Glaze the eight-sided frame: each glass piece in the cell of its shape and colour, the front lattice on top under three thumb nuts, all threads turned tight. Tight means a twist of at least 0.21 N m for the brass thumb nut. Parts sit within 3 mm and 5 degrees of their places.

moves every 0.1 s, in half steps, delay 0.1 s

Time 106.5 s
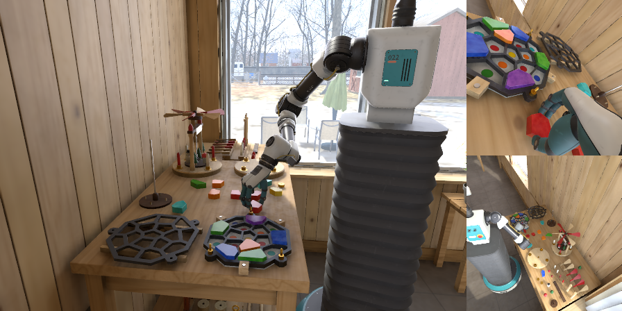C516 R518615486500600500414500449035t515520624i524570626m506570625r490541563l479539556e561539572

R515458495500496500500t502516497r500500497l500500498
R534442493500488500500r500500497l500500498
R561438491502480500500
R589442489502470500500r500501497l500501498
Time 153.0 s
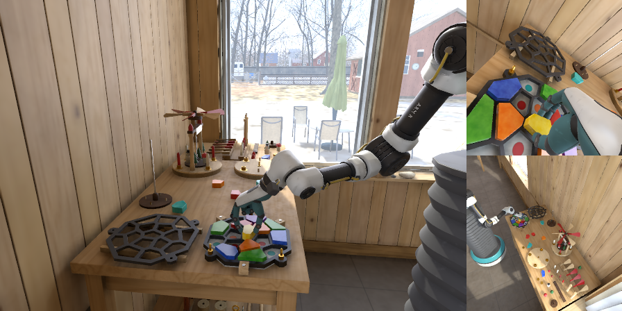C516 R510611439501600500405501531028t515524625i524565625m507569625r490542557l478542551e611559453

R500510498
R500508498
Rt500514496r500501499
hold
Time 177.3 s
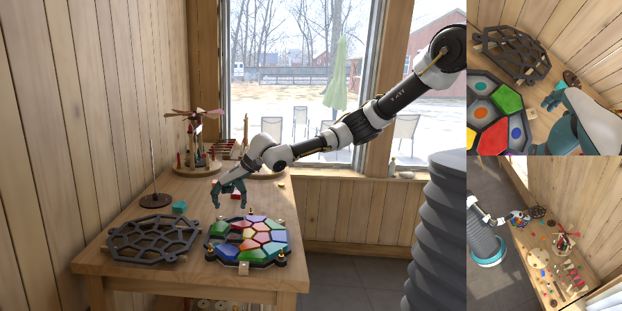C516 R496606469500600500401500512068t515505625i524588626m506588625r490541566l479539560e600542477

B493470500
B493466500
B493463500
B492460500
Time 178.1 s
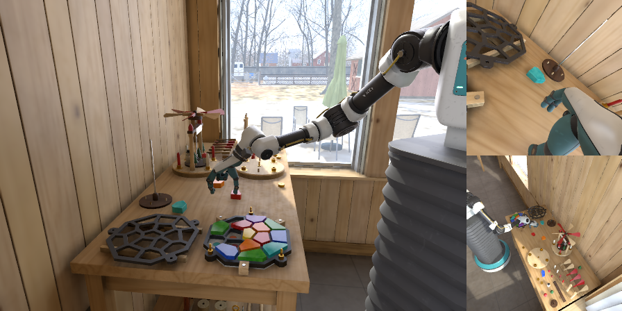C516 R490606499500600500401500512068t515505625i524588626m506588625r490541566l479539560e594542504

B491456500
B491457500
B491458500
B491461501
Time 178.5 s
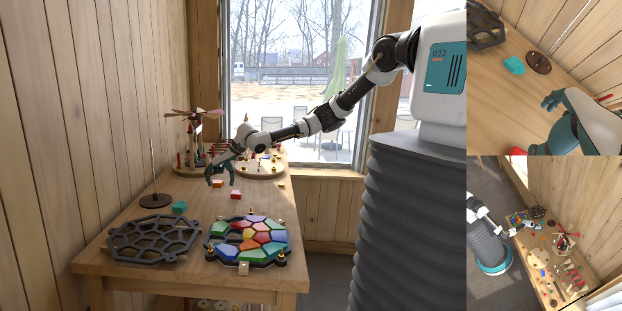C516 R486606517500600500401500512068t515505625i524588626m506588625r490541566l479539560e590542522

B492464501
B493467500
B494471499
B495476500
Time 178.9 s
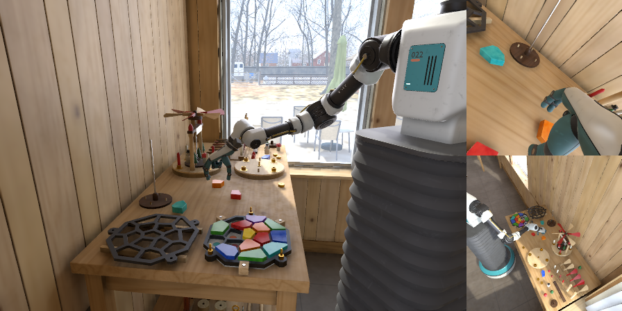C516 R484606532500600500401500512068t515505625i524588626m506588625r490541566l479539560e587542538

B496480500
B497485500
B498491500
hold
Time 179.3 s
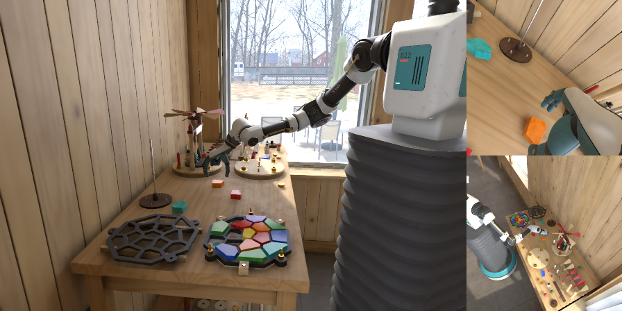C516 R482606540500600500401500512068t515505625i524588626m506588625r490541566l479539560e586542547

hold
hold
hold
hold
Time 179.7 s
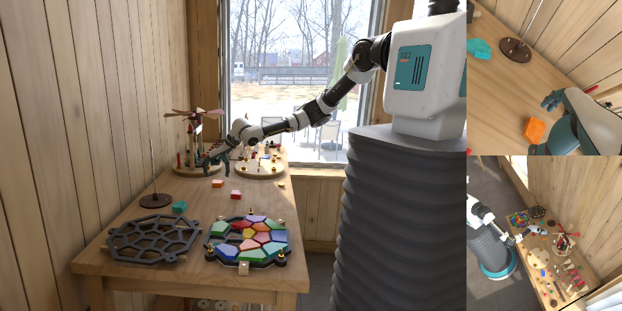C516 R482605539500600500401500512068t515505625i524588626m506588625r490541566l479539560e586542547

hold
hold
hold
hold
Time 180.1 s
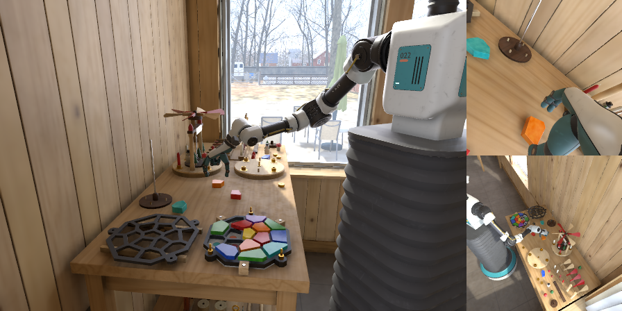C516 R482606540500600500401500512068t515505625i524588626m506588625r490541566l479539560e585542547

R501504504
R500510510
R500508510
R501502504
hold
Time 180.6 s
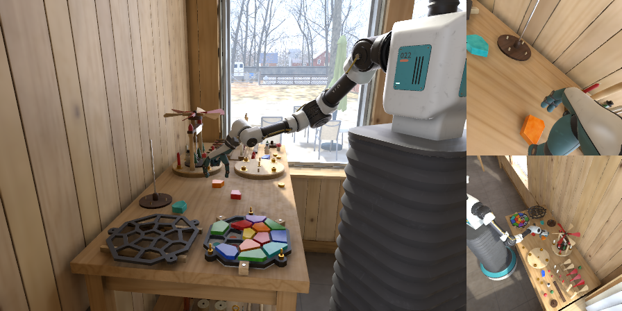C516 R482607542500600500401500512068t515505625i524588626m506588625r490541566l479539560e585543547

hold
hold
hold
R500514498t500504500i500496500m500495500
R500530498
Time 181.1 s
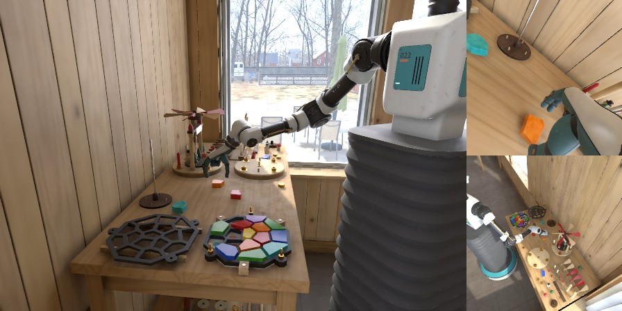C516 R482607542500600500401500512068t515505625i524588626m506588625r490541566l479539560e585543547

R500536498t500504500i500496500m500495500
R500524498t500504500i500496500m500495500
R500512498t500504500i500496500m500495500
R500504498t500504500i500495500m500495500
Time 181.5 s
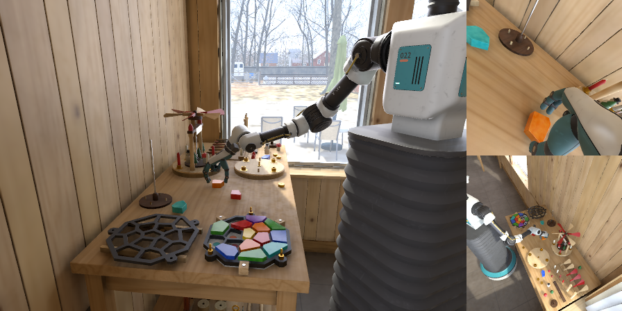C516 R482614542500600500401500512055t515511625i524582626m506580625r490541566l479539560e585547542

R500500498t500504500i500495500m500495500
Rt500504500i500495500m500495500
Rt500504500i500495500m500495500
Rt500504500i500494500m501500500
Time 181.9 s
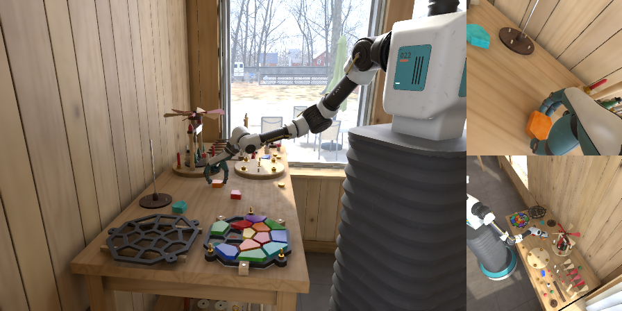C516 R482614542500600500401500512047t515515625i524577626m506576625r490541566l479539560e585547542

Rt500499500i500494500
Ri500494500
Rt500504499i500498499m500497499
Rt501512499i499497499m499495499r500500499l500500498
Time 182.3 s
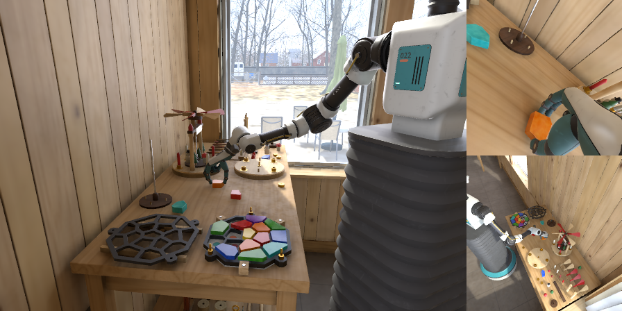C516 R482614542500600500401500512045t515514625i524571626m507576625r490541566l479539560e585547542

Rt501518497i499495498m499493498r500500497
R500488498i499493499l501500497
R501474496i499492498m500492498r500500497
R504458482500494500500r500500497l501501497
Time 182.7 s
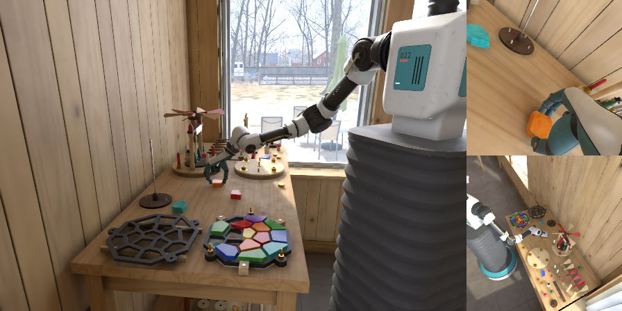C516 R482613542500600500401500512041t515517624i524572625m506575625r490541563l479539557e585546543

R509448459500484500500
R513452435500474500500r500500497l500500498
R516464413500464500500l500500498
R518480402500460498500r499500497l500500498
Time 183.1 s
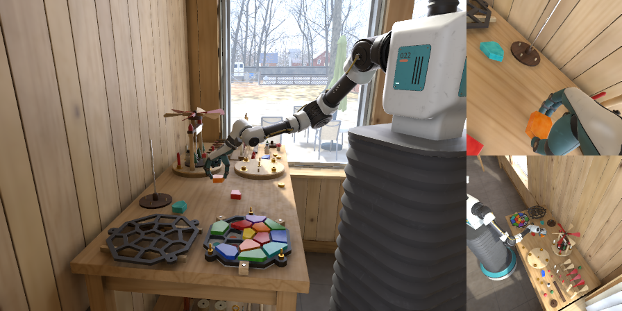C516 R483605532499600500400499497041t515517624i523572625m506575625r491540559l479539554e587543547

R520490396500458498500
R517496397500458500500r500501498l500501498
R517498397498458500500
R519498398498460500500
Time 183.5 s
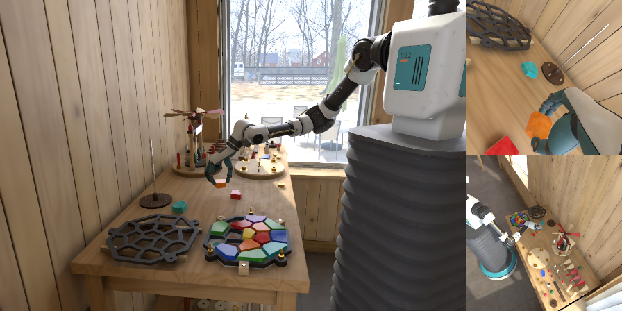C516 R486604515500600501404500473041t515517624i523572625m506575625r490541557l479540552e587547543

R519496398498460500500r499501499l500501499
R519496398500458500500
R517496399500458500500
R517496397500458500500
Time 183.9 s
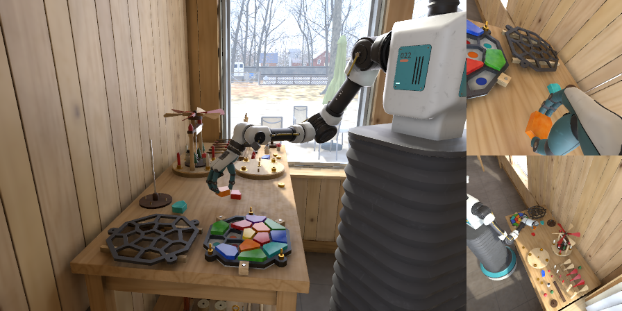C516 R490604496500600500414500448041t515517624i523572625m506575625r490542556l478541551e587555533

R519496398500458500500
R519496398500458500500
R519496398500458500500
R519496398498458500500
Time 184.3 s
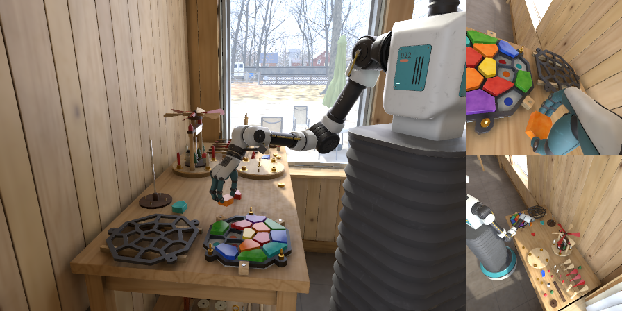C516 R494604474500600500434500425041t515517624i523572625m506575625r490542556l478541551e584563515

R519496398498458500500
R519498398500458500500
R519496400500460500500
R518498404500462500500
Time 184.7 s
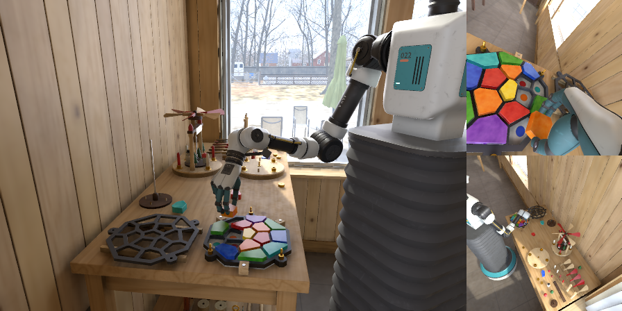C516 R496604458500600500454500411041t515517624i523572625m506575625r490542556l478541551e582565502

R516498413500464500500
R514504429500470500500
R511508453500480500500
R508510473500490500500
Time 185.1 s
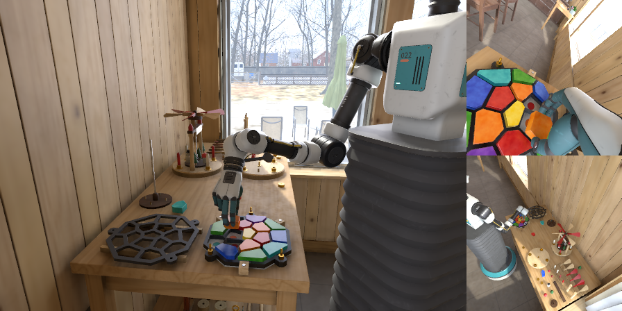C516 R499606441500600500476500403041t515517624i523572625m506575625r490542556l478541551e578565485

hold
hold
hold
hold
hold
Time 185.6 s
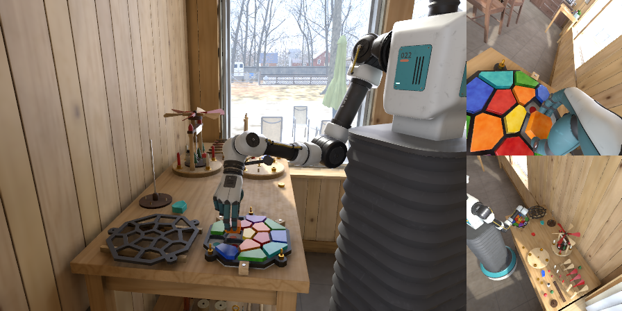C516 R499607440500600500477500403041t515517624i523572625m506575625r490542556l478541551e578565483

R502496500
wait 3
R504506501
R504516501
R504518499
R502512498
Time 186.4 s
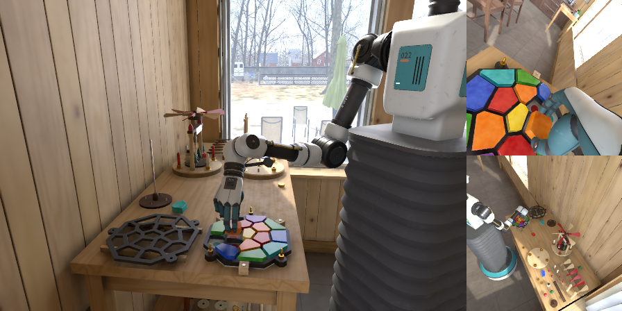C516 R500609441500600500477500403041t515517624i523572625m506575625r490542556l478541551e579565484

R502506498
R502504498
hold
hold
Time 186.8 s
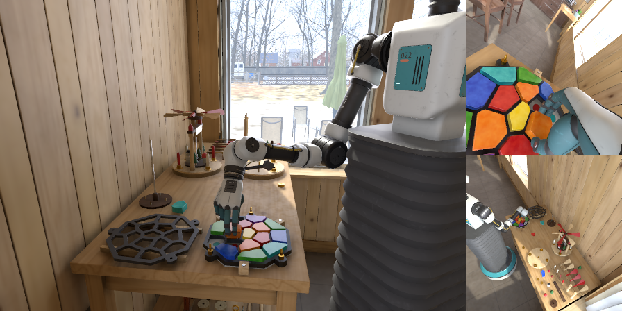C516 R500611440500600500477500403041t515517624i523572625m506575625r490542556l478541551e579565484

hold
R502496498500502500500t500511499i500495500m500494499r500501500
Rt500504500i500498500m500498500
Rt500499500i500501500m500501500r500499500
R502494500t500497500i500503500m500503500r500499500
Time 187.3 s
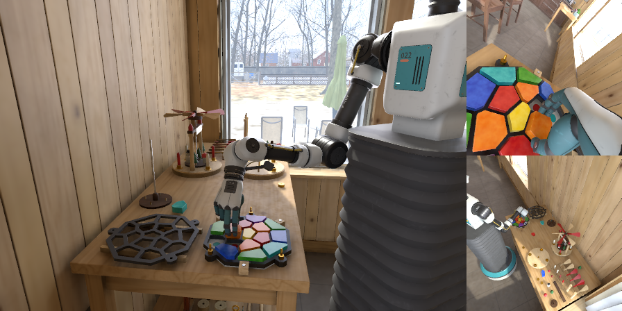C516 R500611440500600500476500403043t515515624i524572625m506575625r490542556l478541551e579565484

R502484502t500495500i500505500m500505500
R502476509500502500500t500495500i500509500m500506500r500500503l500500503
R501474531500510500500t500497500r500499504l500499503
R501482558500518500500r500499508l501498506
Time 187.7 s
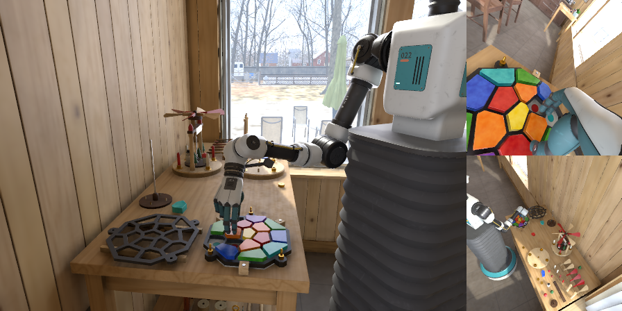C516 R500608441500600500476500403054t514511624i524579625m506581625r490541558l478541552e579565484

R502488582500526500500l500499503
R501492595500530500500
R502492601500532500500t501501500r500500502l500500502
R502492601500530500500
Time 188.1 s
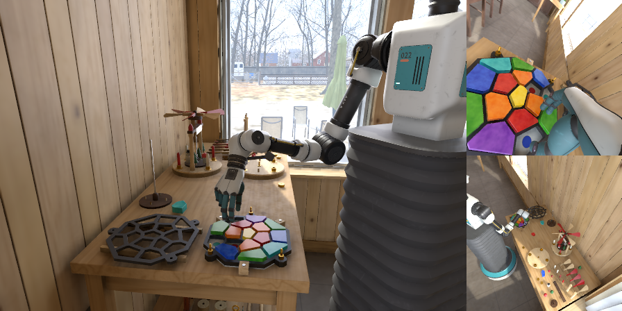C516 R500606459500600500457500410057t515511624i524582625m506582625r490540565l478540556e584566503

R502494599500530500500r500500501
R502494593500530500500l501500501
R501496576500526500500l501500501
R501494558500518500500
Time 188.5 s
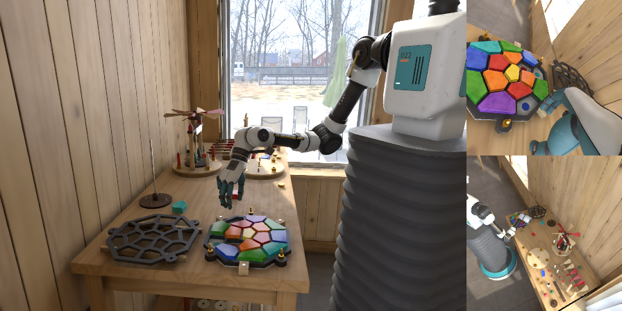C516 R500606476500600500442500418056t515511624i524582625m506582625r490540566l479540558e587562518

R501496531500510500500
hold
R500498500
R500498498
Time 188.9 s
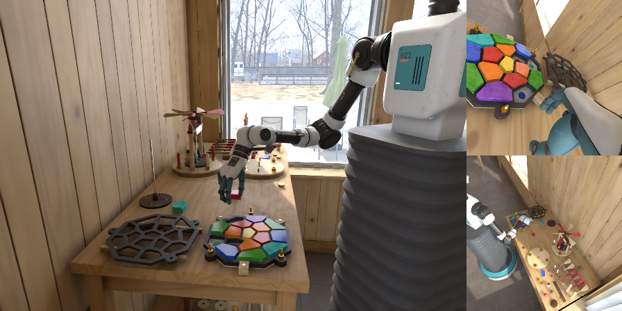C516 R500605482500600499437499422056t515511624i524582625m506582625r490540566l479540559e589559527

hold
B500500495
B500500482
B500499463
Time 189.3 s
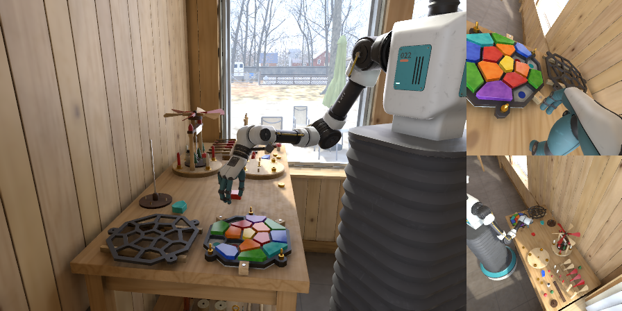C516 R500605483500600500437500423056t515511624i524582625m506582625r490540566l479540559e589559527

Rl500499501 B499498448
B499498439
B499498438
B499499444
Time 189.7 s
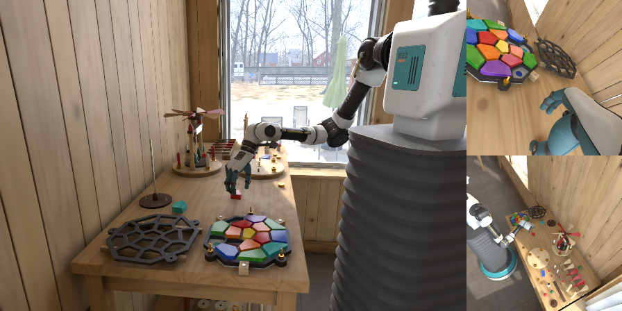C516 R506605503500600500426500433056t515511624i524582625m506582625r490540566l479539560e600559532

B499499459
B500500478
hold
hold
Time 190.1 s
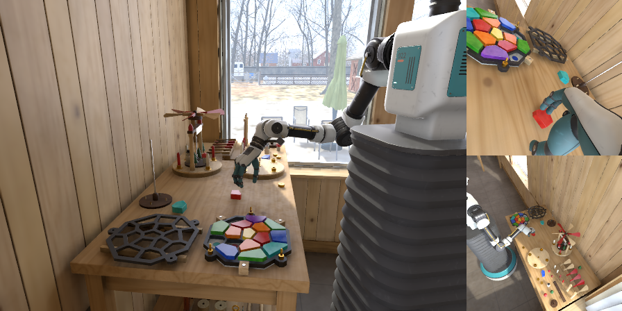C516 R513605515499600499419499441056t515511624i524582625m506582625r490540566l479539560e610559536

hold
hold
hold
R503480513500504500500
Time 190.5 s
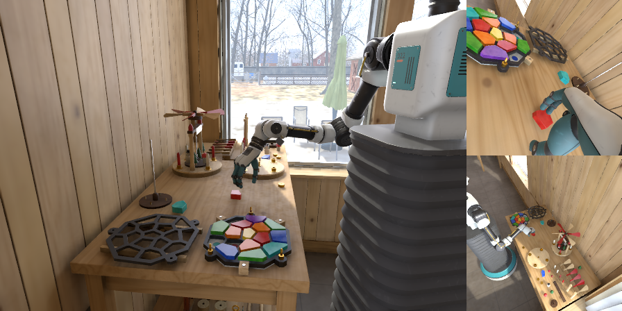C516 R512605515500600500419500441056t515511624i524582625m506582625r490540566l479539560e610559535

R504466530500510500500
R504464564500518500500
R507476594500526500500
R508486617500534500500
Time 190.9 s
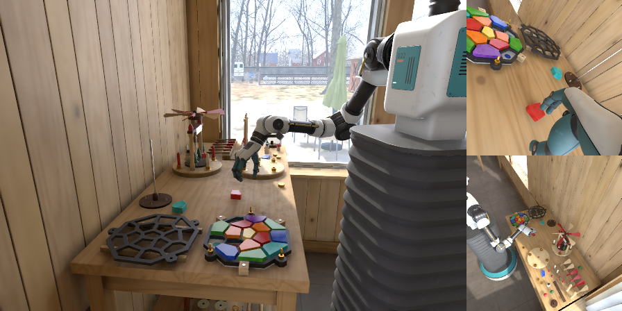C516 R513601523500600500415499447056t515511624i524582625m506582625r490540566l479539560e612555543

R509490621500536500500
R509492621500536500500
R509494623502536500500
R509494623502536500500
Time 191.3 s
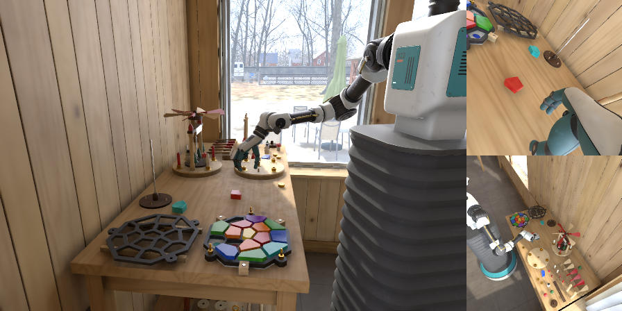C516 R515599549500600499404499471056t515511624i524582625m506582625r490540566l479539560e616533563

R509494621502536500500
R509494621500536500500
R509494621500536500500
R509494623500536498500
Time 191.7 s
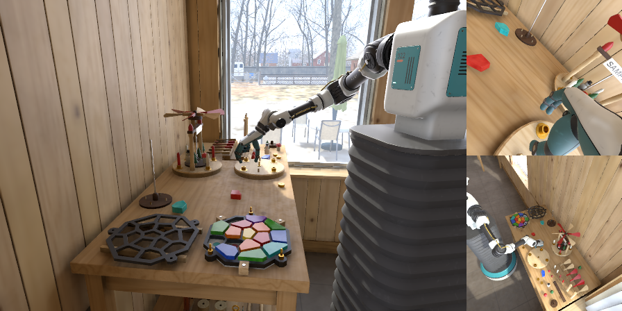C516 R516599570499600499400499492056t515511624i524582625m506582625r490540566l479539560e616522570

R509494623502536498500
R512494620502536500500
R516494620502536500500
R522494620502538500500
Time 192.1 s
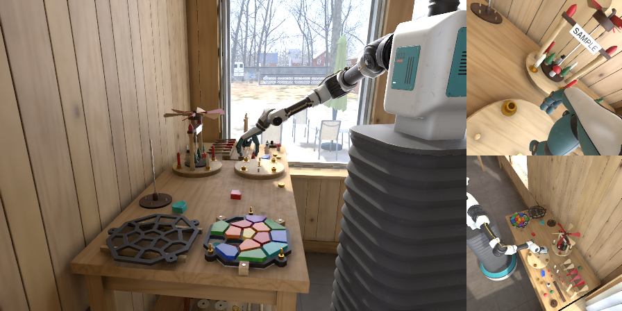C516 R518598593500600500401500515056t515511624i524582625m506582625r490540566l479539560e614516572

R530494620500538500500
R542496614500540500500
R553500608502540498500
R571504594502540498500
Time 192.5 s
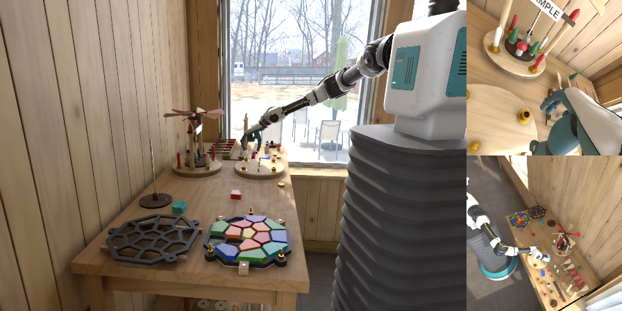C516 R525598619500600499410500543056t515511624i524582625m506582625r490540566l479539560e612517572

R585510579502538498500
R586520563502532500500
R573532547502526500500
R547536527500516500500
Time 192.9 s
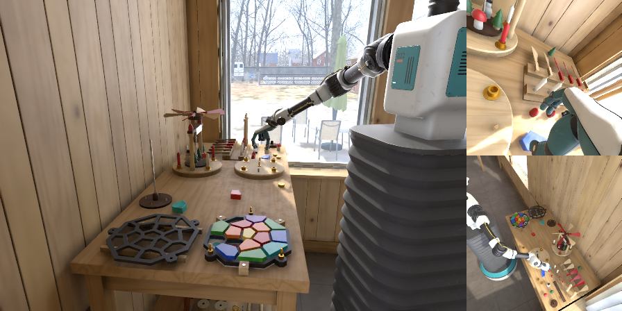C516 R540603633500600500421500561056t515511624i524582625m506582625r490540566l479539560e615516572

R523532509500508498500
R507518497
hold
hold
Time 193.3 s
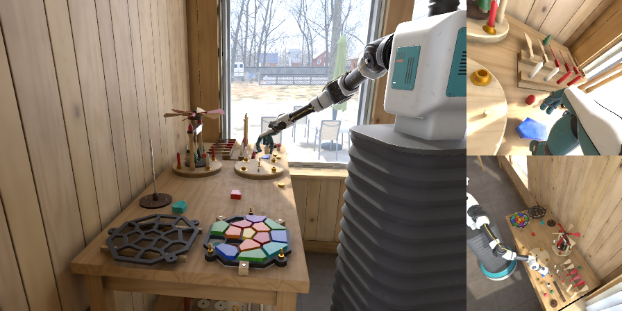C516 R543608635500600500423500564056t515511624i524582625m506582625r490540566l479539560e615522570

hold
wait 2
R500492492
R500492490
hold
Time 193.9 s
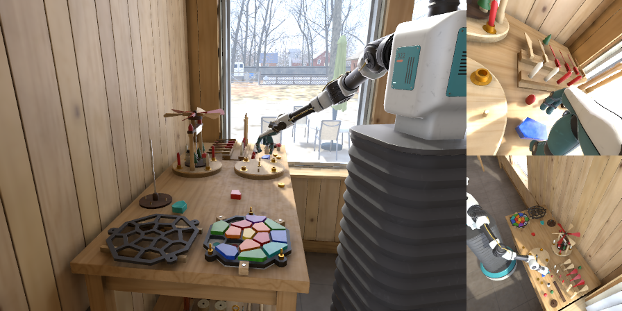C516 R543608635500600500423500564056t515511624i524582625m506582625r490540566l479539560e615522570

hold
R501496494t500501500i500499500m500499500
R505510497500502500500t500505500i500495500m500495500
R507524497
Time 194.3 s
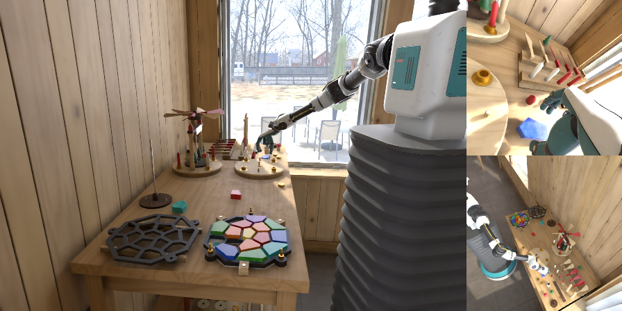C516 R543608634500600500423500564056t515511624i524582625m506582625r490540566l479539560e615521570

R507530497t500505500i500495500m500495500
R503524495t500504500i500495500m500495500
R501512494t500504500i500495500m500495500
R502502492t500504500i500495500m500495500
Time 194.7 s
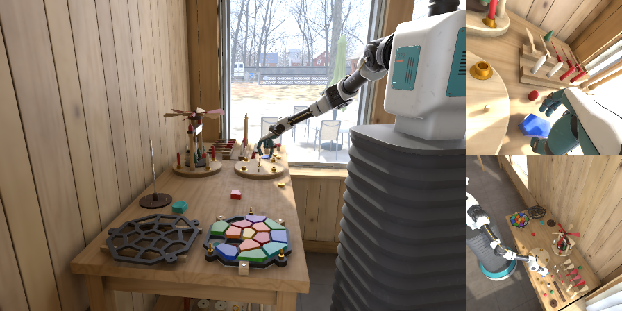C516 R544614635500600500423500564042t515518624i524575625m506575625r490540566l479539560e612528566

Rt500504500i500495500m500495500
Rt500504500i500495500m500495500
Rt500504500i500495500m500495500
Rt499500500i500495500m500501500
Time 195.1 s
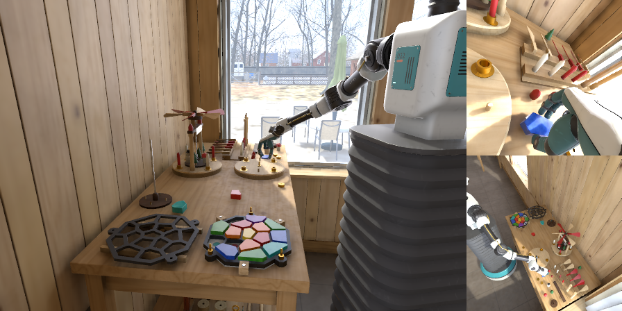C516 R544614635500600500423500564034t516521625i524569625m506570626r490540566l479539560e612529566

Ri500495500m500501500
Rt500506499i500498499m500497499l500501499
Rt501513497i499497498m500493498r500500497l501501498
Rt502518496i499495498m500491497l501500497
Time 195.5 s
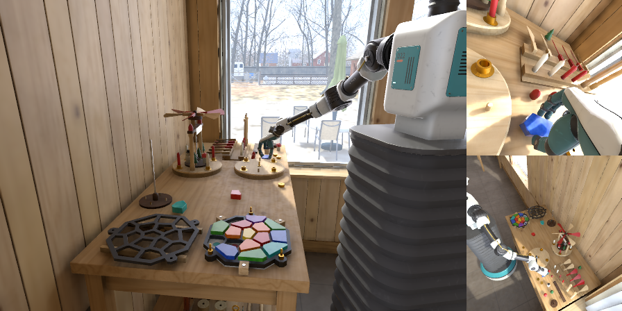C516 R544614635500600500423500564033t515520625i524566626m506570626r490540566l479539560e612529566

Rr500500497l501500497
R499486496t501515497i499493499r500500497
R499472494t501514497r500500497l501500498
R492450490502494500500r500500497l500500498
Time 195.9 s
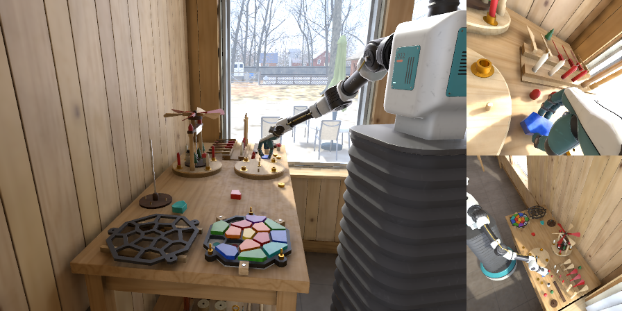C516 R544613635500600500424500564030t516523624i524567625m507569625r490540562l479539556e613527567

R483430478502486500500
R468426462500476502500i499493498m499493498r500501497l500500498
R455438447500466500500
R447456437500460500500r500501498l500501498
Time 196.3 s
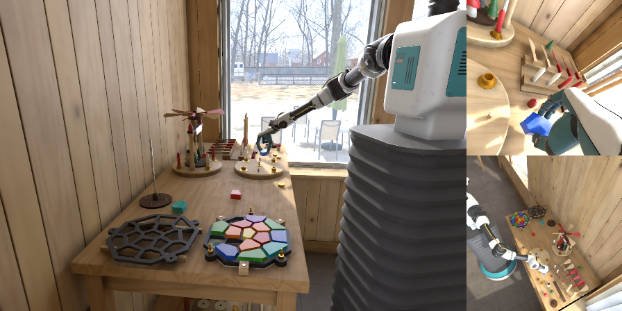C516 R540603631500600500417500556030t516523624i524567625m506569625r490540559l479539553e615512573

R446470430500458500500
R452478423498458500500r500501498
R459484417500458500500
R465486408500458500500l500501499
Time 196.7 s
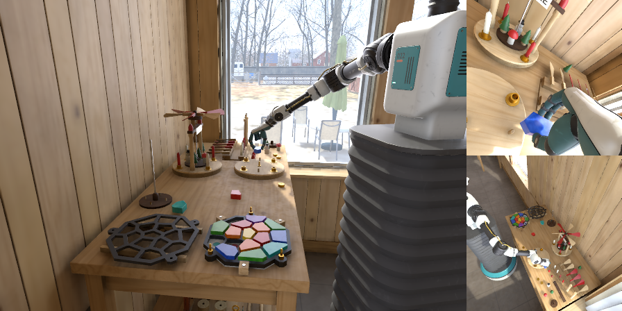C516 R530598619500600500405500531030t516523624i523567625m506569625r490541557l478540552e611507574

R471490403500458500500r499501499
R474492398500458500500
R477494394500456500500
R480496389500456500500
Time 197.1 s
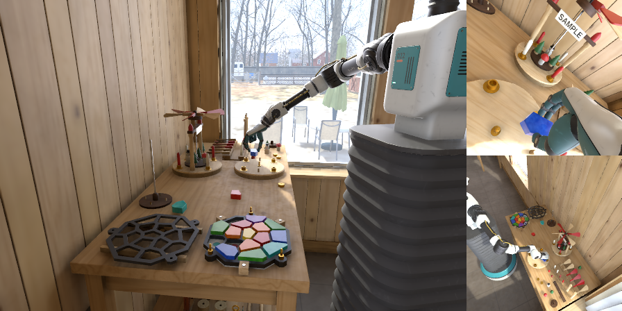C516 R524597604500600500400500508030t516523624i523567625m506569625r490542556l478541551e610504575

R482498387500458500500
R484498388500458500500
R484498388500458500500
R482498387498458500500
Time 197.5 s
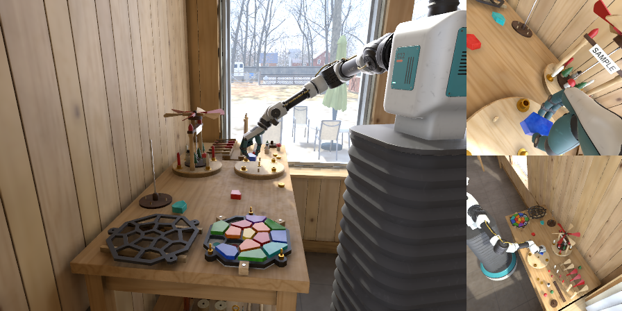C516 R520598584500600501402500479030t516523624i523567625m506568625r490542556l478541551e610506575

R483500385498458500500
R482500387500458500500
R482502387500458500500
R482502387500456500500
